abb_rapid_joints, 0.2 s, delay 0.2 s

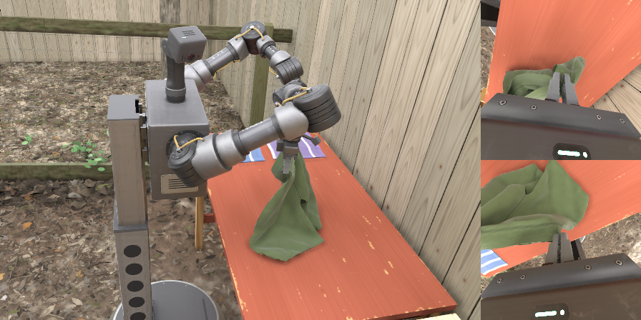R joints 124 17 -105 121 -68 25 29, 420 -104 311, -1 1 -100, -25 -97 0, 3. L joints 123 16 -113 104 -69 27 106, 504 122 311, 1 0 -100, 95 32 0, 7. Torso joints 767. Base. Camera -55 -1252 1085, 22 82 -52, 97 -22 7
T_ROB_R: MoveAbsJ [124.0,16.5,-105.2,121.0,-68.2,25.4,29.4], vmax, fine, tool0;
T_ROB_R: g_MoveTo 2.6;
T_ROB_L: MoveAbsJ [122.9,15.6,-112.7,103.6,-69.5,27.3,105.6], vmax, fine, tool0;
T_ROB_L: g_MoveTo 6.9;
Set_torso [767.0];
Set_base [0.0,0.0,0.0];

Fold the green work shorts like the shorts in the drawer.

T_ROB_R: MoveAbsJ [129.5,17.4,-106.2,114.5,-70.1,32.9,4.6], vmax, fine, tool0;
T_ROB_L: MoveAbsJ [130.4,16.9,-114.1,104.8,-69.0,34.0,106.5], vmax, fine, tool0;
